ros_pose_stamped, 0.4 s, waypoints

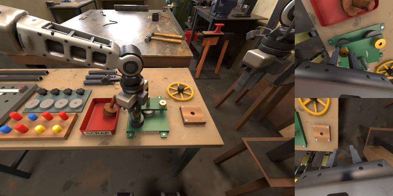R 419 -324 982, 0 0 -100, 29 -96 0, 36. L 385 43 885, 0 0 -100, 88 -48 -1, 29. Base. Head 0 46. Camera 121 0 1234, 70 0 -72, 0 -100 0
right_pose: {position: {x: 0.4187, y: -0.3237, z: 0.9817}, orientation: {x: -0.989, y: -0.148, z: 0.000, w: 0.000}}
right_gripper: {position: 0.0361}
left_pose: {position: {x: 0.3853, y: 0.0430, z: 0.8849}, orientation: {x: -0.861, y: -0.508, z: 0.001, w: 0.002}}
left_gripper: {position: 0.0287}
base: {forward: 0.0000, left: 0.0000, turn_left: 0.000}
head: {pan: 0.000, tilt: 0.798}

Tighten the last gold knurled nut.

right_pose: {position: {x: 0.4193, y: -0.3244, z: 0.9815}, orientation: {x: -0.989, y: -0.148, z: 0.000, w: 0.000}}
left_pose: {position: {x: 0.3859, y: 0.0429, z: 0.8847}, orientation: {x: -0.998, y: -0.069, z: 0.002, w: -0.001}}
left_gripper: {position: 0.0164}
head: {pan: 0.001, tilt: 0.795}
